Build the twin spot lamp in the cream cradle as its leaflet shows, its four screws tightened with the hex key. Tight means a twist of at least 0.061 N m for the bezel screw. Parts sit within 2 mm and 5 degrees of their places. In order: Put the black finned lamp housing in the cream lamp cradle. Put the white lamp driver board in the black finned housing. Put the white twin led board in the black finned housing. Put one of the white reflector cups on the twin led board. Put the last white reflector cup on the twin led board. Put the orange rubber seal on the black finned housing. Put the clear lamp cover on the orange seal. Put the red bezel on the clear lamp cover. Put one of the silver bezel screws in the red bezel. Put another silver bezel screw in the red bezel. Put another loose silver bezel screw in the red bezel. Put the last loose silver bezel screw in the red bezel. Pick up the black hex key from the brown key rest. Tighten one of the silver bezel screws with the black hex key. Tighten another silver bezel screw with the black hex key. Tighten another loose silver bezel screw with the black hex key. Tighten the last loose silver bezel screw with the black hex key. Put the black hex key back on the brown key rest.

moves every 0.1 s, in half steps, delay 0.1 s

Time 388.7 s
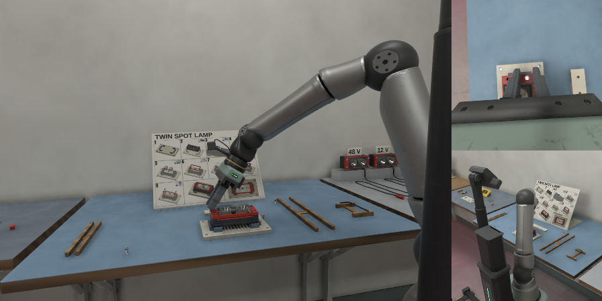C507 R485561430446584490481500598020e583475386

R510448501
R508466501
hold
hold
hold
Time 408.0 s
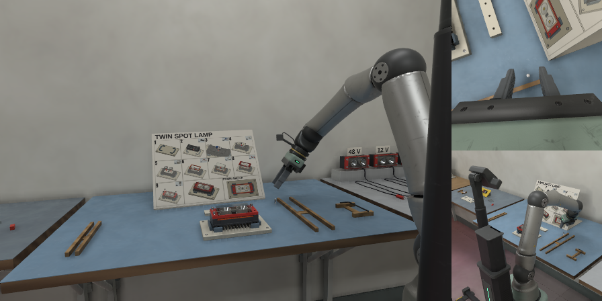C507 R542561480443582504507500600041e594476397

R494522500
R490540501
R490546501
R494540500
R498532500
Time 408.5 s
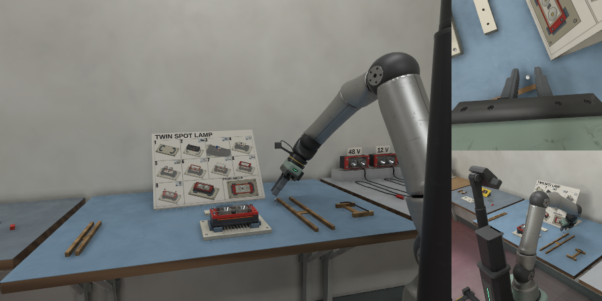C507 R540569480443582504508500600026e593478400

R500524500
R500512500
R500504500
hold
hold
R500500500500500500475
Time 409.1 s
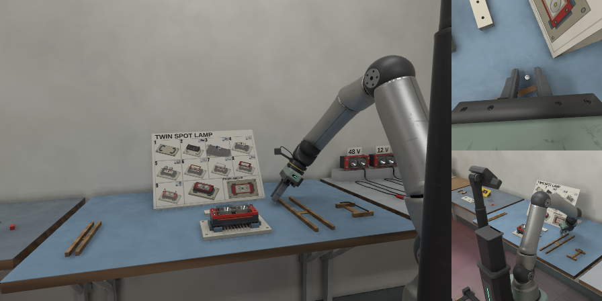C507 R540574480443582504508500600026e593479402

hold
hold
hold
R500494500
R500482500
R500468500
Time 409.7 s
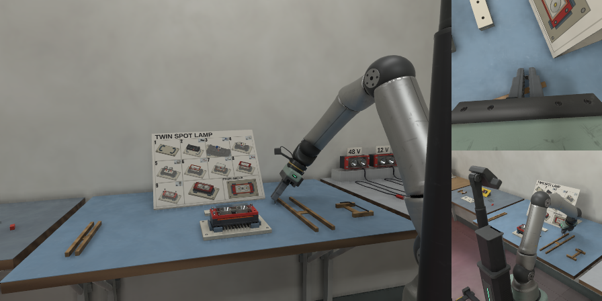C507 R540573480443582504508500600008e593479402

R500452500
R500448500
R500454500
R500470502
R500486500
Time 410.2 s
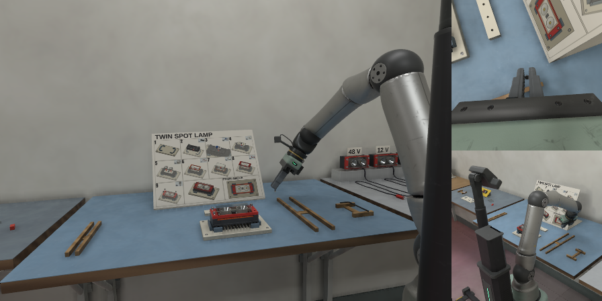C507 R540562480443582504508500600007e593477397

hold
hold
hold
R493482483500496500500
R481466461500492500500
